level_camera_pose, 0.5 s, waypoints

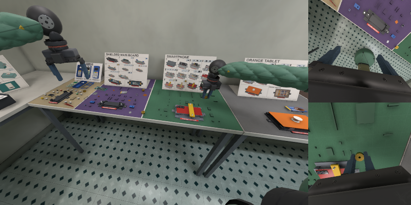R 369 417 602, -1 100 0, 100 1 -1, 25. L -386 207 465, 0 100 0, 98 0 17, 110. Base. Camera 486, 0 61 79, 100 0 0
R592604401499600500600501499025 L403552366500600500598500517110 B500500500

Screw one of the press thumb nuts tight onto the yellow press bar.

R566605391499600500598501479021 B500500499
